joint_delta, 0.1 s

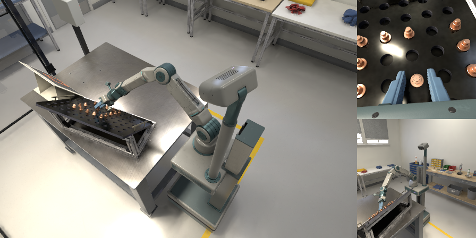R joints 9 51 25 83 66 18 130, 776 201 165, 56 58 -60, 7 -75 -66, 35. Torso joints 590. Base. Camera -199 626 1284, 35 -47 -81, -81 -59 -1

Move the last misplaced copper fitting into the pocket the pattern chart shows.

R500503504501503495494500 B500500500
